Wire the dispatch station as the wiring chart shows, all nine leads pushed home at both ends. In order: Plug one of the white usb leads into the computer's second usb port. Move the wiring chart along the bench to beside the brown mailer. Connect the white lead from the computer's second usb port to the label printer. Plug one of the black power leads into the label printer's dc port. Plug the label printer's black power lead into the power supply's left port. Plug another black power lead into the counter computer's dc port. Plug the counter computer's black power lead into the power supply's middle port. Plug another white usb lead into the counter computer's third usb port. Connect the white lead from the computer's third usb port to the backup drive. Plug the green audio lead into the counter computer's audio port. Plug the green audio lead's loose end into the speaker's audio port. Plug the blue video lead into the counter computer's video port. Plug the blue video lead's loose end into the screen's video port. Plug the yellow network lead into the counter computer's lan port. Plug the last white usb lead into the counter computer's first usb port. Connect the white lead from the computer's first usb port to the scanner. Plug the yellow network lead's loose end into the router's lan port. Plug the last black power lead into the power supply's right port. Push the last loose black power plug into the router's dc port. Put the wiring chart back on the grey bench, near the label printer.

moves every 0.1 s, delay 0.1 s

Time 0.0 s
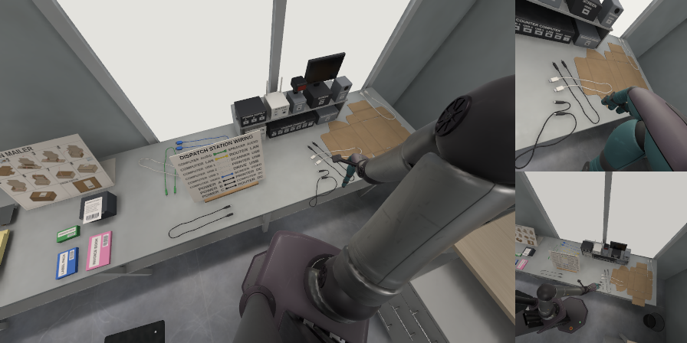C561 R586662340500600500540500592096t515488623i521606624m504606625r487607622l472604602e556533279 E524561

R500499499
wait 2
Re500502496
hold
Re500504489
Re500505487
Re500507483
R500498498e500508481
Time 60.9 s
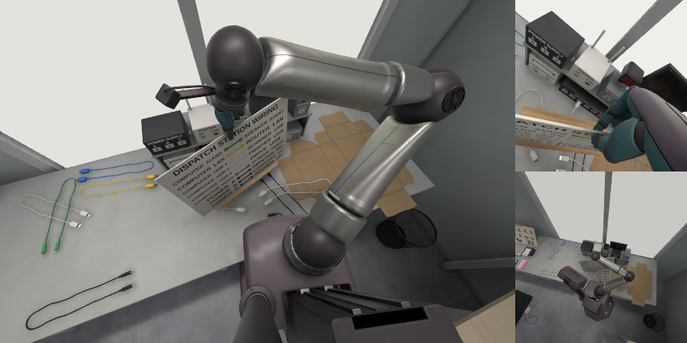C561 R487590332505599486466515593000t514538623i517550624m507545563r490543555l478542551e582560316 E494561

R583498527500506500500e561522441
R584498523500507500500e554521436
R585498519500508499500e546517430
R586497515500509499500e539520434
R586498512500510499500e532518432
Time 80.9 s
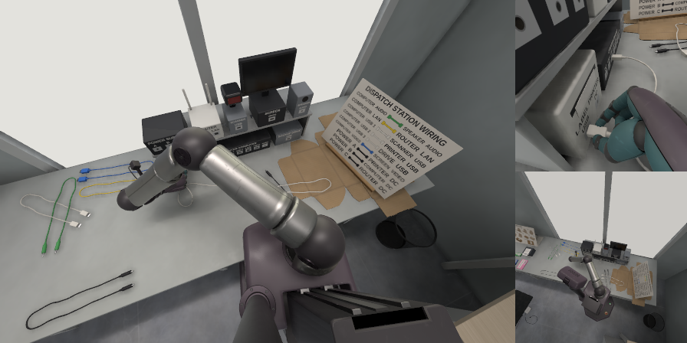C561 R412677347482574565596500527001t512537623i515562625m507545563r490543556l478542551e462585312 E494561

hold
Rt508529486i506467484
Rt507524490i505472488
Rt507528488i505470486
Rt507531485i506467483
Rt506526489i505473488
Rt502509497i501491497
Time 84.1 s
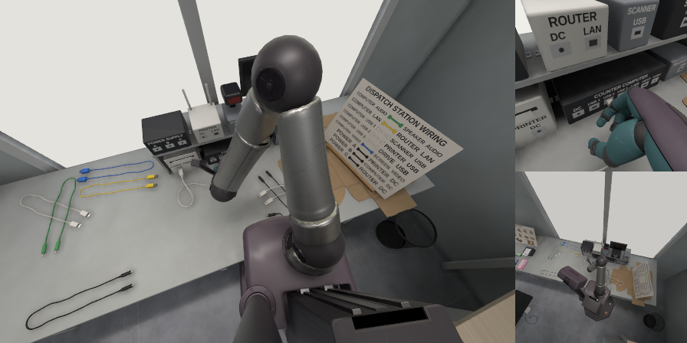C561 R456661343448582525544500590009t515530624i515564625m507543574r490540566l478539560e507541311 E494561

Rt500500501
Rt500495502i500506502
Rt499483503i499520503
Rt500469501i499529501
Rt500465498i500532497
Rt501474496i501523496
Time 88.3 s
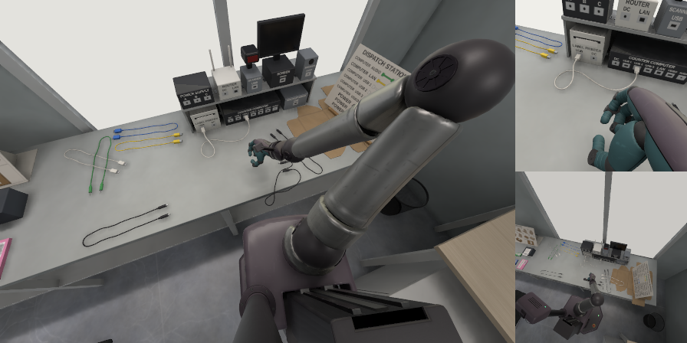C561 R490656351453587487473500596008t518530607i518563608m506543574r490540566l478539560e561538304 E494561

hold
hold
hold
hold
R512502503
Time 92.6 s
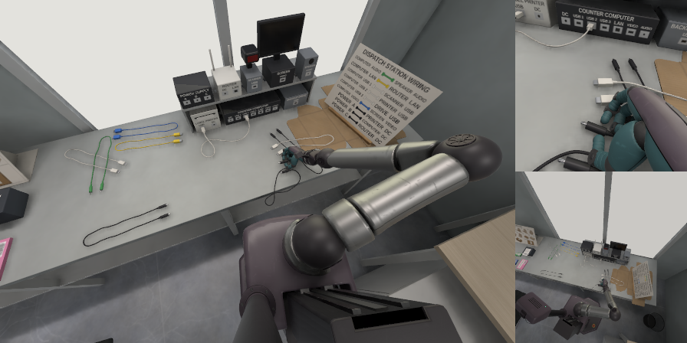C561 R528688367452587490479500598008t518530607i518564608m506543574r490540566l478539560e604581303 E494561

Rt500505500i500495500
R500500500
Ri500495500
Ri501495500
Ri500497500
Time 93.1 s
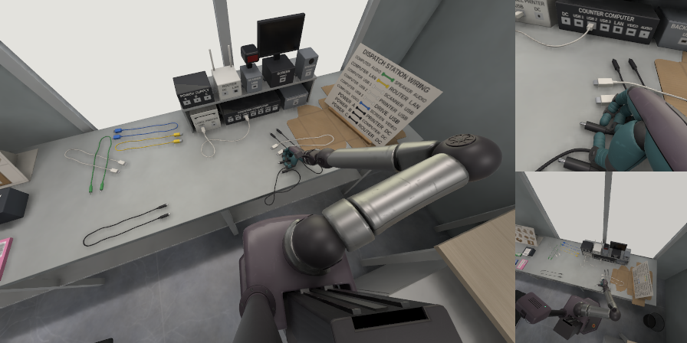C561 R528688367452587490479500598002t518534607i518558608m506543574r490540566l478539560e604581303 E494561

Rt500499499
Rt500503498i501496498m500500498r500500498l501500498
Rt500506496i501493496m500500497r500500497
Rm500500497r500500497l501501497
R499499499t500506497m500500497r500500497l501500497
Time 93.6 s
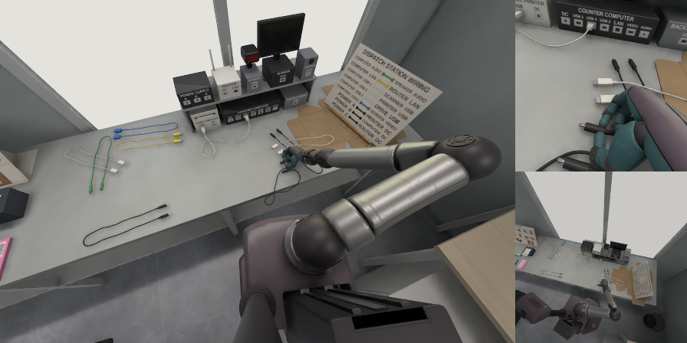C561 R528688367452587490479500598000t518534606i519556607m507543572r490540563l479539557e604581303 E494561

Rm500500497r500500497l501500497
Rm500500497r500500497l500500498
Ri501494497m500500497r500500497l500500498
hold
Rm500500497r500501497l500501498
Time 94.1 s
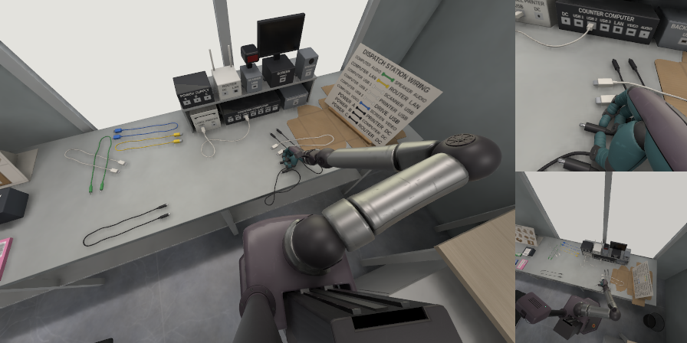C561 R528688367452587490479500598000t518535606i519556607m507543567r490540559l479539554e604581303 E494561

R500490499t501510495i502491495m500500497r500501498
R500474499t502513493i503487493
R496459500500502500500t502514493m500501498r499501499l500501499
R488452502500506500500i503487492
R480450504500510500500t501510495i502490494m500501499l500501499e442420512
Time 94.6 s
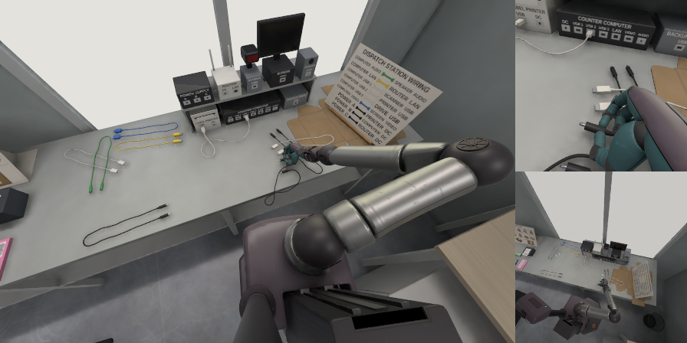C561 R527679367452587491481500598000t518535606i519556608m507544564r490541557l478541552e603575299 E494561

R470459507500515500500t500506497i501494496m500501499r500501499l500501499e418414526
R464470510500519500500e404425534
R461481512501522499500i501494497r500502499e399441537
R459488515501524499500e400457534
R455493516501527499500i501493497e404471532
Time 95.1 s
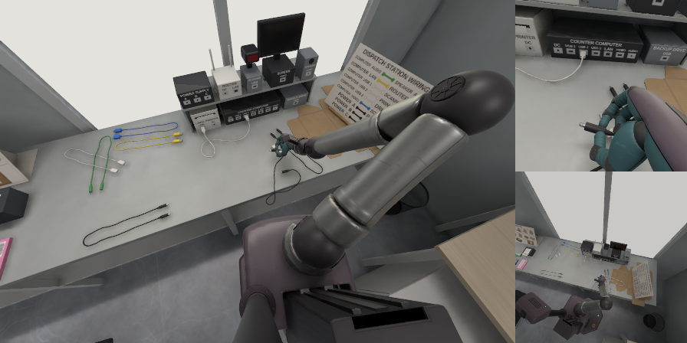C561 R514668371451587501504501600001t518535606i519556608m507545563r490543556l478542551e570547311 E494561

R452497517501529499500t501508496i502492495e409483529
R448500517501531498500t501510495i502490494e411492526
R446502517500532498500t501512494i502489493
R442503516500533498500t501513493i502488492
R437504517500535499500t502514492i502487491
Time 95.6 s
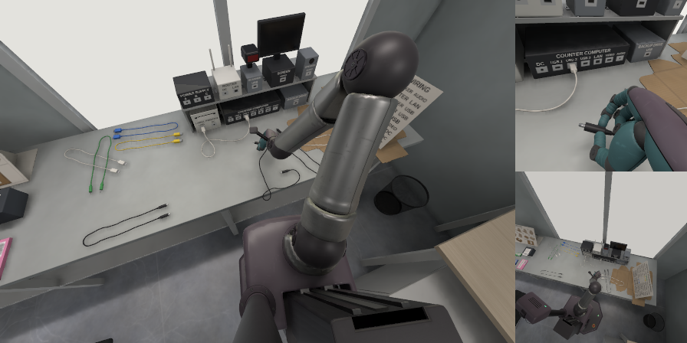C561 R495667379456588521542500591001t517535606i522555608m507545563r490543556l478542551e537543320 E494561

R432504518500537499500i499487492e415518515
R428505520499539499500e423528518
R425506520498540500500
R422510522498541500500
R422514524498540500500
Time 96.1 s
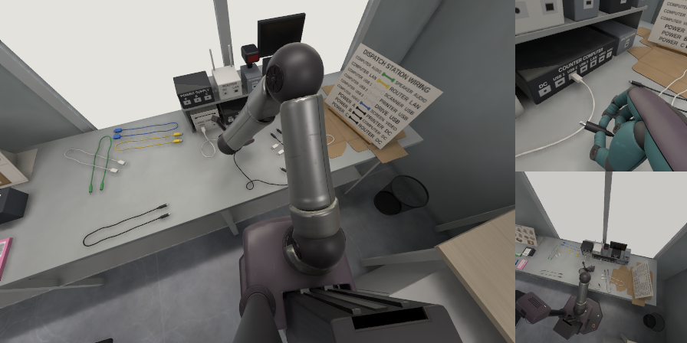C561 R466669390474588541583499555000t518535606i519555608m507545563r490543556l478542551e508554327 E494561

R430523530498535500500
R442531536498527500500
R460533538499517500500
R474529537
R486519527
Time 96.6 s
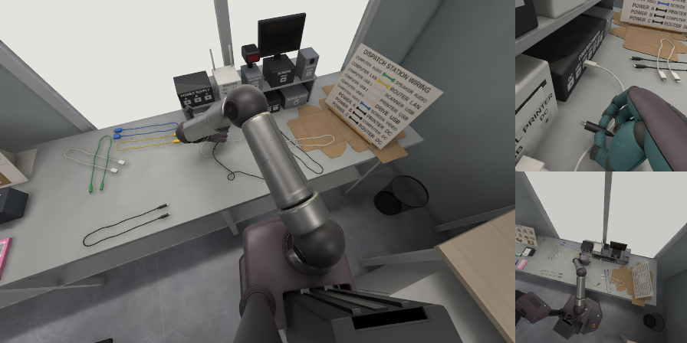C561 R448679402487589544596499529000t518535606i519555608m507545563r490543556l478542551e489580335 E494561

hold
hold
Rt501513494i502488493
Rt501508496i502492495
Rt501506497i501494496
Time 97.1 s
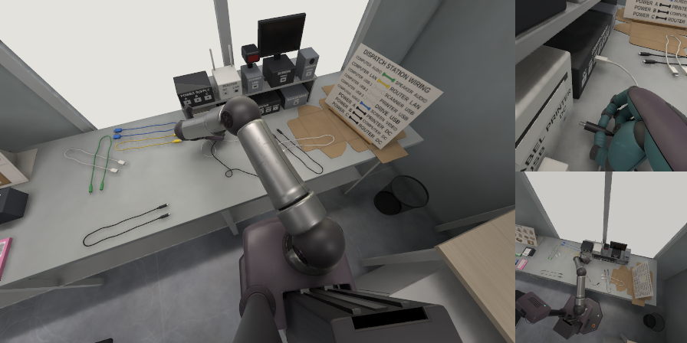C561 R446682406487588545596499528001t518535606i521555608m507545563r490543556l478542551e487585336 E494561

Ri499494496
Rt501507497
hold
R502498500
hold
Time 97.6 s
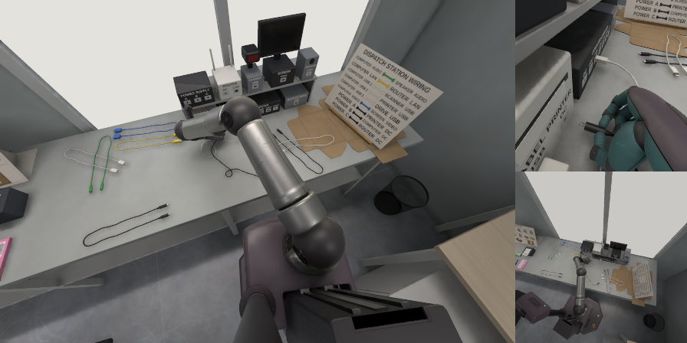C561 R446682406487588545596499528001t518535606i519556608m507545563r490543556l478542551e487585336 E494561

hold
hold
Rt501508496i501493496
R501499501
R499500506
R497501510500499501500
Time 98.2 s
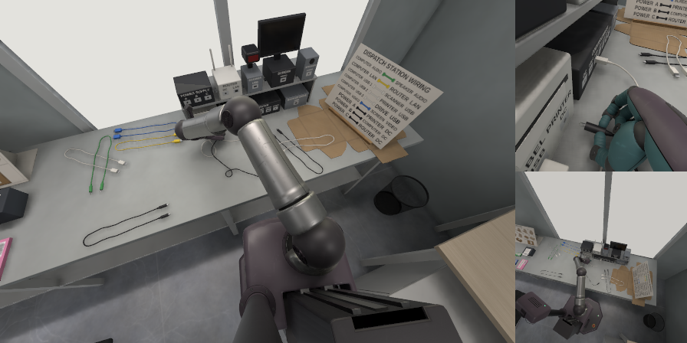C561 R446681407487588545596499528001t518535606i519556608m507545563r490543556l478542551e487585337 E494561

R496501513
R496500512
R498499510
R498498508
R499497505
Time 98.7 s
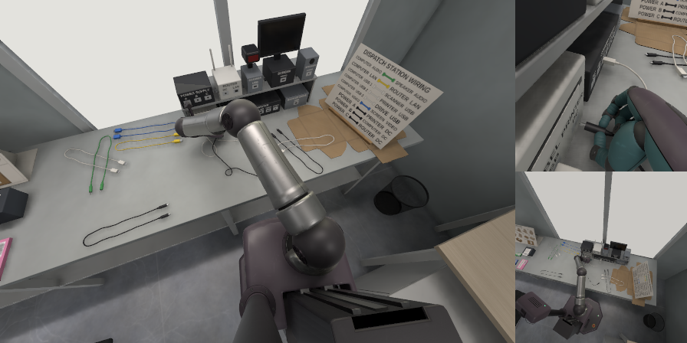C561 R444682411486588545596500529001t518535606i519556608m507545563r490543556l478542551e487588337 E494561

R499497503
Rt502510495i502491495
Rt502511494i502490494
Rt502513493i502488493
Rt503514492i503487492
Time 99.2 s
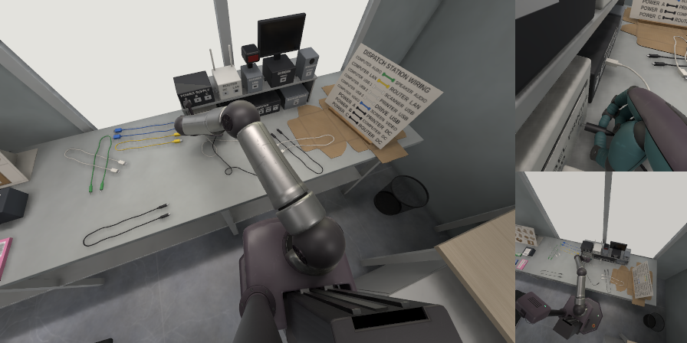C561 R444681412486588545596500529001t517535606i519556608m507545563r490543556l478542551e486589338 E494561

hold
Ri501486491
hold
hold
R500498503t503516491i504485490
R499498506t503520488i504481487
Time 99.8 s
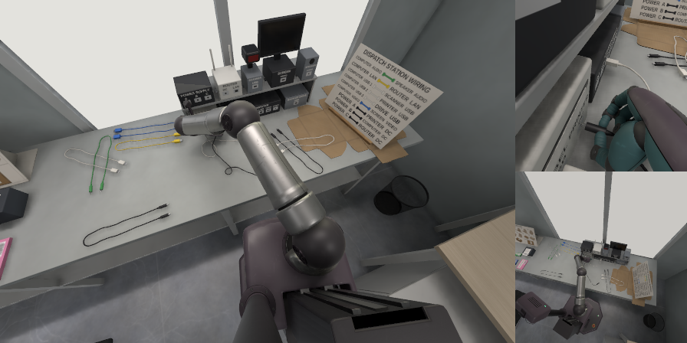C561 R444681412486588545596500529000t517535606i519556608m507545563r490543556l478542551e486589338 E494561

R498498508t504521487i505481486
R498498509i505480485
R497498510
R497497511
R497497511
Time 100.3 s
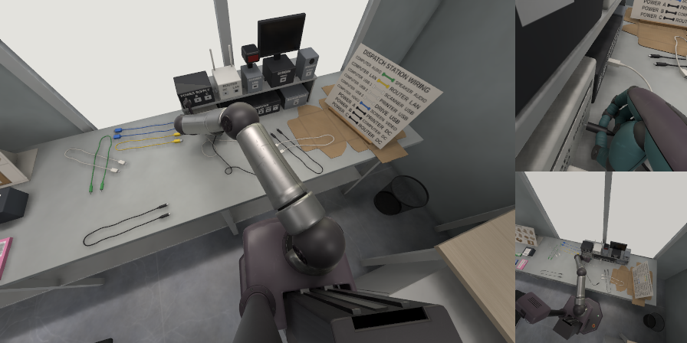C561 R443682414487589544596500529000t516536606i518556608m507545563r490543556l478542551e486591338 E494561

hold
hold
hold
hold
R502498500
R504498495
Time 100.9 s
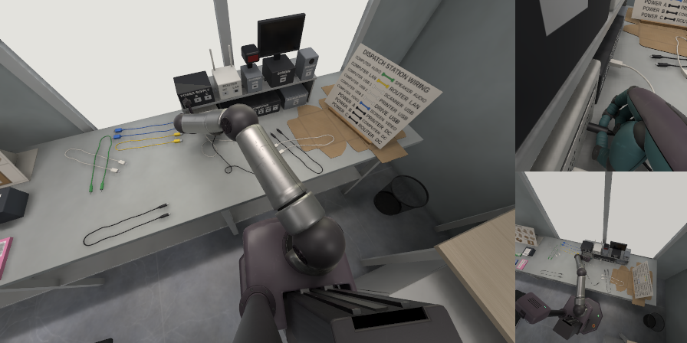C561 R443681415486588545596500529000t515536605i518556608m507545563r490543556l478542551e485592338 E494561

R505498494
hold
hold
Rt503521486
hold
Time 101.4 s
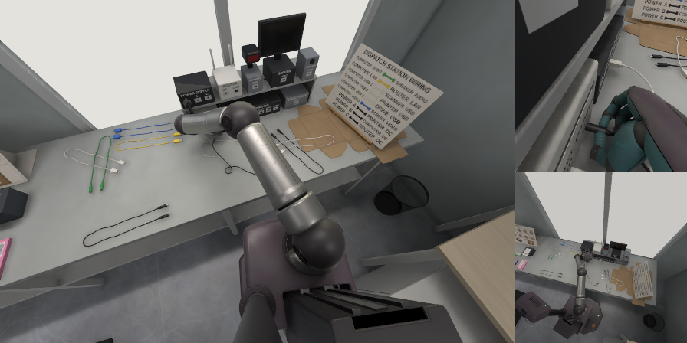C561 R444681414486588545596500530000t517535606i519555608m507545563r490543556l478542551e487590337 E494561

hold
R501499499
hold
hold
hold
R501499499
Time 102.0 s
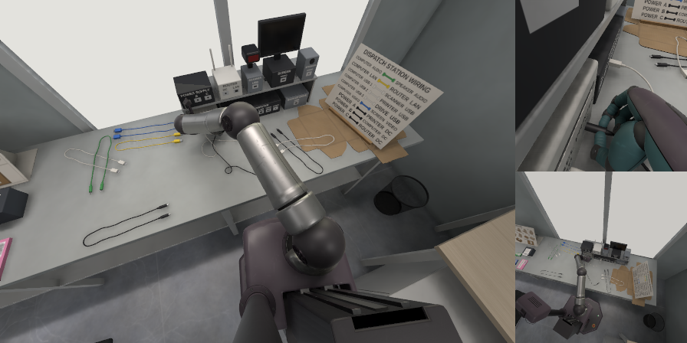C561 R443682414486588545596500529000t517535606i519556608m507545563r490543556l478542551e486590338 E494561

hold
hold
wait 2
Rt501512494i502489494
Rt500499500i500499500
Rt500498500i500502500
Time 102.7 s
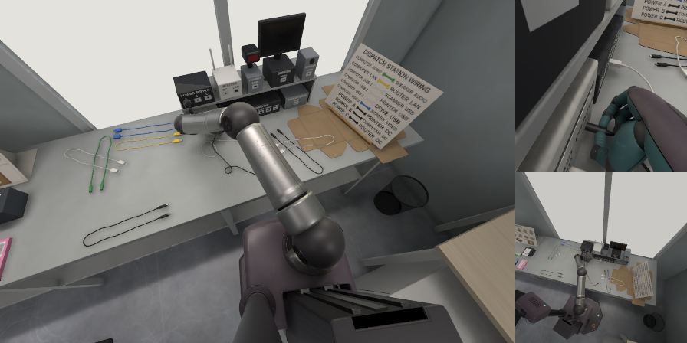C561 R443682414486588545596500529000t517535606i518556609m507545563r490543556l478542551e486591338 E494561

Rt500496500i499504500
Rt500492501i499509499m500499503r500499502l500499501
Rt500492501i499509499m500499506r500496504l501498505
Rt500498500i499505499r500499505l500499503
Ri500501500m500500506r500499503l501499506
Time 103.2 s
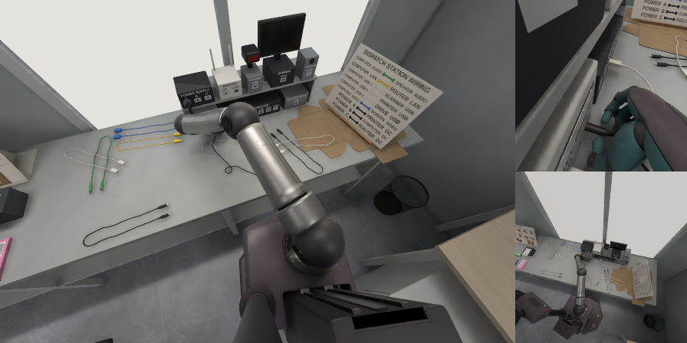C561 R443682414486588545596500529014t517526607i517566608m507544568r490540560l478540554e486591338 E494561

R503492494t500503499i500499500m500500505r500501504l501499504
R507480484m500499505
R516468472500501500500r500501503l500500502
R526461460499504500500r500500502l500500501
R538462453498507500500
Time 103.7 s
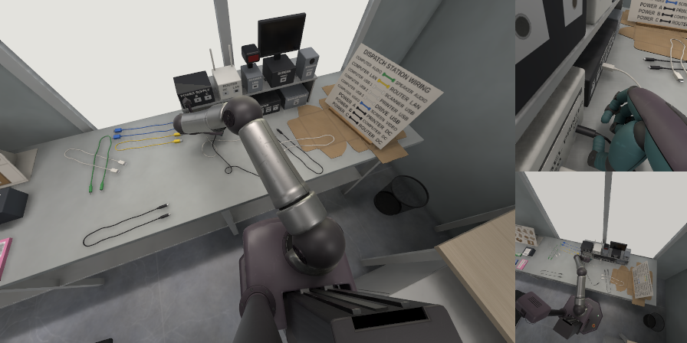C561 R448673406487588545596500528010t517529606i517565608m507543574r490541564l478539559e490580336 E494561

R548469448497511499500r500499501
R557479447497514499500i500499500r500499501
R562488447496516499500
R565493448495517499500
R567496449495518499500r500500501
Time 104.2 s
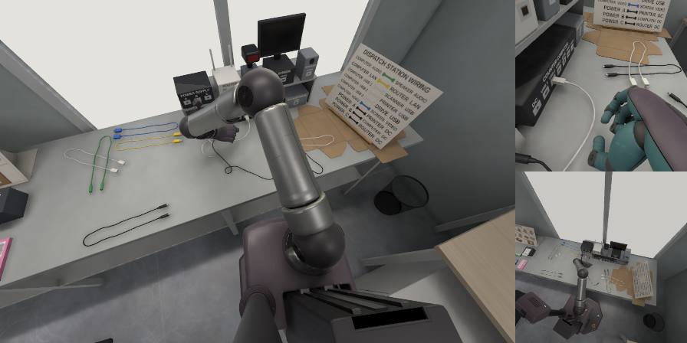C561 R467666389494590543599501512009t517529606i518564608m507543574r490540566l479539559e501562331 E494561

R567497450495518499500
R567498450495519499500
R567498450495519500500
R567498449495519500500
R567499449495518501500
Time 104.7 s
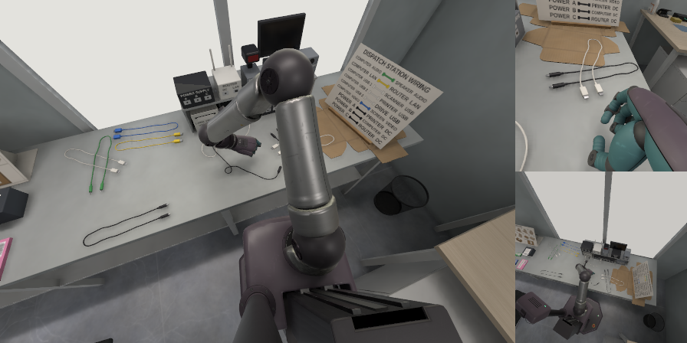C561 R492666370504592538599500489009t517529606i518564608m507543574r490540566l479539559e513552327 E494561

R567501449494518501500
R565506451495518501500
R561515454495517501500
R549524463496514500500
R533531475e502511513
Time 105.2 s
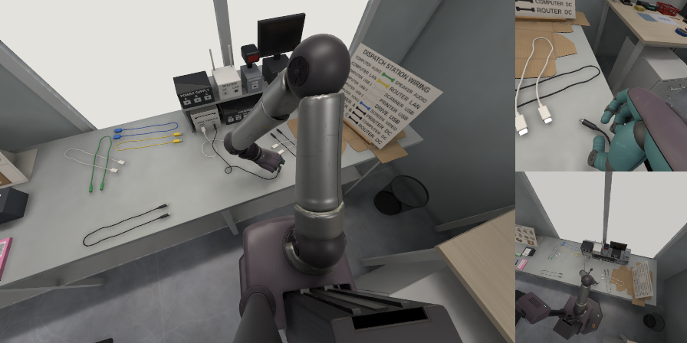C561 R515669352510594531594501467009t517529606i518564608m507543574r490540566l479539559e522546323 E494561

R517529487
R507520494
hold
hold
hold
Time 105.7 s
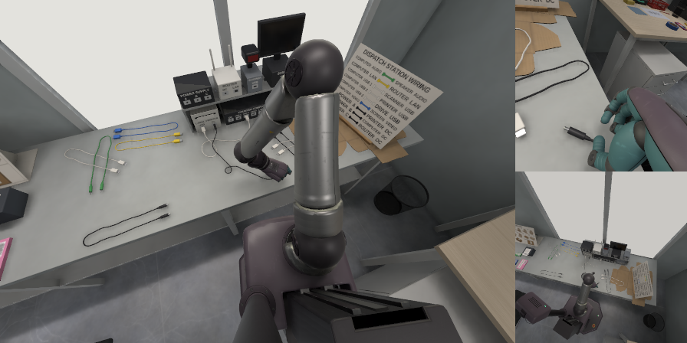C561 R520677349512595529593500464009t517529606i518564608m507543574r490540566l479539559e521550327 E494561

hold
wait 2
R502508504500500501500
R503516509
R504524514
R505527515
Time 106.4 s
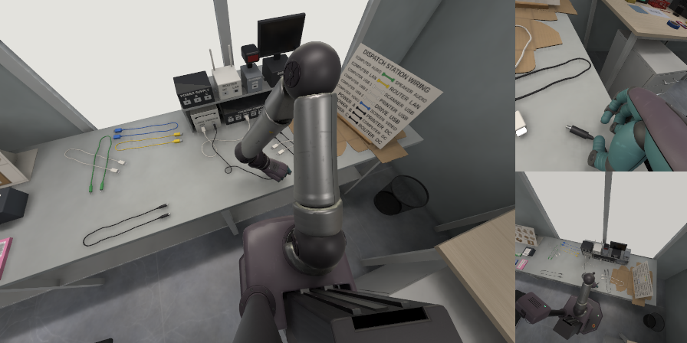C561 R520680351511595529593500463009t517529606i518564608m507543574r490540566l479539559e521553330 E494561

R504526512
R504521509
R502514505
R502507502
hold
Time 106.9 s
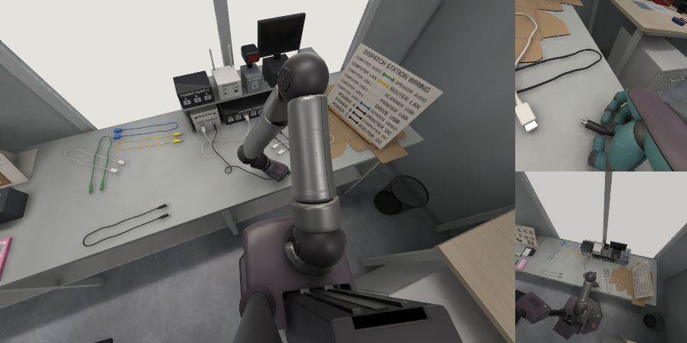C561 R521688355511595529593500463009t517529606i518564608m507543574r490540566l479539559e519559335 E494561

hold
R501500499t501500500
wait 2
Rt500501500
Rt500505500i501495500
R501501499
Ri501495500
R501500499i500495500
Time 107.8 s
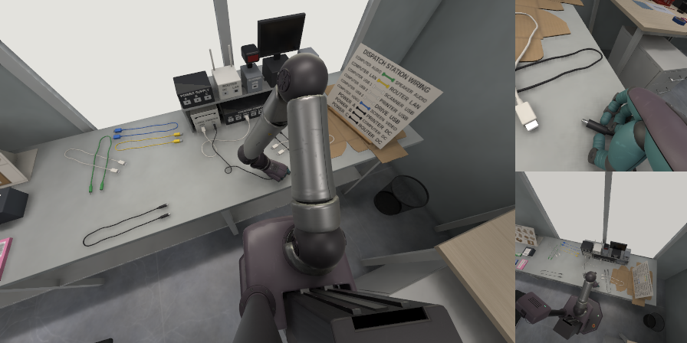C561 R521688355511595529593500464003t518533606i519560608m507543574r490540566l479539559e519559335 E494561

Rt499502500i500495500
Rt500498500i500499500
R500501500t500501498i500498498m500500499r500500498l500500499
Rt501504497i501496497m500500497r500500497l500500497
Rt500503498i500498498l501500497
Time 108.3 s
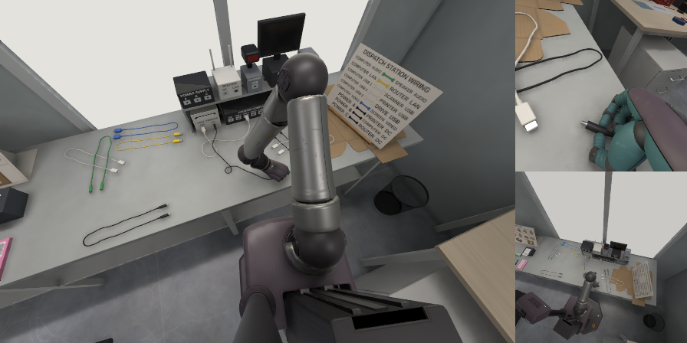C561 R521688355511595529593500464002t518533606i519557607m507543573r490540565l478539559e519559335 E494561

R501499499t500502500i500498500m500500497r500500497
Rm500500497r500500497l501501498
Rm500500497
Rr500501498l500501498
Rm500501498
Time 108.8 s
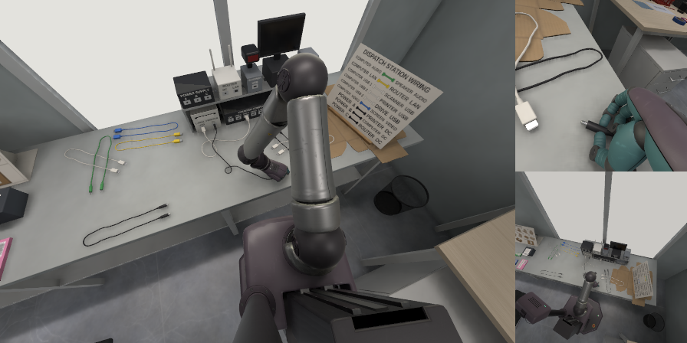C561 R521688355511595529593500464001t518534606i518557608m507543568r490540561l479540555e519559335 E494561

hold
R501498499t500502499i501497498
R501485499t500505498i501495497m500500499r499501498l500500499
R500468500i501494497m500500498l500501498
R496448505500499500500t500506497i501494497m500500497r500501497
R489436511500496500500l500501498
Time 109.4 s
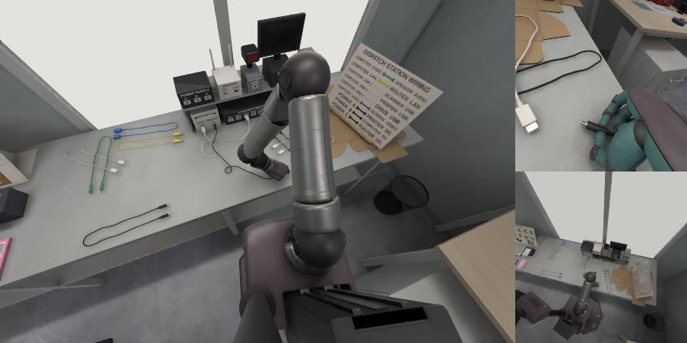C561 R521683355511595529593500464001t518535606i519556607m507544566r490542558l478541553e521554331 E494561

R477435522500492500500t501507497i501494497m500501498r500501498
R466440532499488500500t501508497i501492497
R456450541499484500500t502509496i502491496
R449459547499482500500t501511495i502490495
R445465550500480500500t501512493i502489493
